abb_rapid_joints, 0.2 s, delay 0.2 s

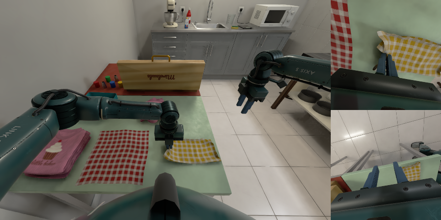R joints 98 51 -105 78 -83 83 -63, 534 -340 971, -1 1 -100, -100 1 1, 40. L joints 79 11 -102 89 79 -74 79, 421 -18 842, 0 -3 -100, -1 -100 3, 4. Torso joints 416. Base. Head 0 43. Camera 112 0 1349, 73 0 -68, 0 -100 0
T_ROB_R: MoveAbsJ [97.9,50.5,-104.7,77.9,-82.5,83.0,-63.2], vmax, fine, tool0;
T_ROB_R: g_MoveTo 39.6;
T_ROB_L: MoveAbsJ [78.8,11.4,-101.8,89.0,79.2,-74.2,79.3], vmax, fine, tool0;
T_ROB_L: g_MoveTo 3.9;
Set_torso [415.5];
Set_base [0.0,0.0,0.0];
Set_head [-0.1,43.1];

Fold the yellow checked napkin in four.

T_ROB_R: MoveAbsJ [97.8,50.5,-104.7,77.9,-82.5,82.9,-63.2], vmax, fine, tool0;
T_ROB_L: MoveAbsJ [80.3,17.3,-103.3,94.1,79.4,-73.4,78.6], vmax, fine, tool0;
T_ROB_L: g_MoveTo 4.1;
